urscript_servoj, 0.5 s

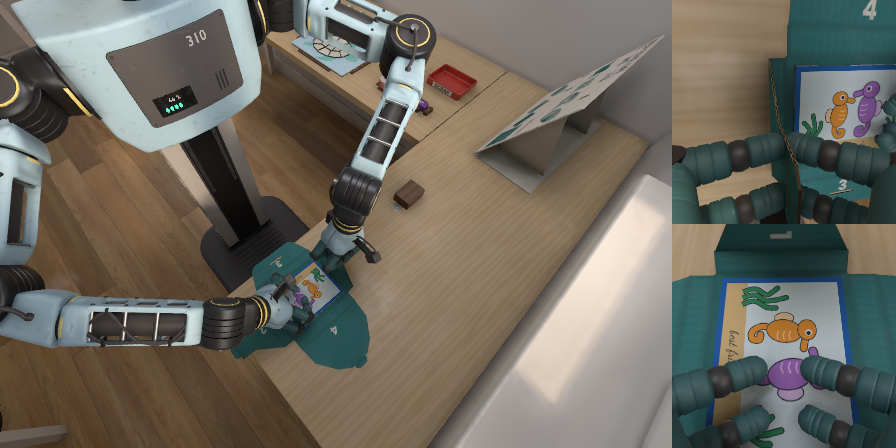R joints 62 44 -88 92 99 -47 35, 463 -67 14, 0 60 -80, 100 0 0, 18, tips 19 -17 109, 19 17 109, -19 17 109, -19 -17 109. L joints 81 31 -99 96 -94 66 -26, 459 45 62, 0 -22 -98, -1 -98 22, 0, tips 19 6 108, 19 -6 107, -19 -6 107, -19 6 108. Torso joints 665. Base. Camera 658 -131 694, -37 33 -87, 66 75 0
servoj([1.0745, 0.7704, -1.5432, 1.6129, 1.7233, -0.8219, 0.6189]) # right
rq_move(214) # right
set_thumb([0.019, -0.017, 0.109]) # right
set_index([0.019, 0.017, 0.109]) # right
set_middle([-0.019, 0.017, 0.109]) # right
set_ring([-0.019, -0.017, 0.109]) # right
servoj([1.4141, 0.5432, -1.7318, 1.6739, -1.6332, 1.1437, -0.4506]) # left
rq_move(255) # left
set_thumb([0.019, 0.006, 0.108]) # left
set_index([0.019, -0.006, 0.107]) # left
set_middle([-0.019, -0.006, 0.107]) # left
set_ring([-0.019, 0.006, 0.108]) # left
set_torso([0.665])
set_base([0.000, 0.000, 0.0000])

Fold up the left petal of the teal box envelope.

servoj([1.0634, 0.7672, -1.5414, 1.6017, 1.7326, -0.8160, 0.6019]) # right
rq_move(215) # right
set_middle([-0.019, 0.021, 0.112]) # right
set_ring([-0.019, -0.022, 0.112]) # right
servoj([1.4666, 0.4022, -1.7632, 1.6021, -1.6516, 1.2686, -0.3631]) # left
set_thumb([0.019, 0.004, 0.106]) # left
set_index([0.019, -0.003, 0.105]) # left
set_middle([-0.019, -0.003, 0.105]) # left
set_ring([-0.019, 0.003, 0.106]) # left
set_base([0.000, 0.000, -0.0006])
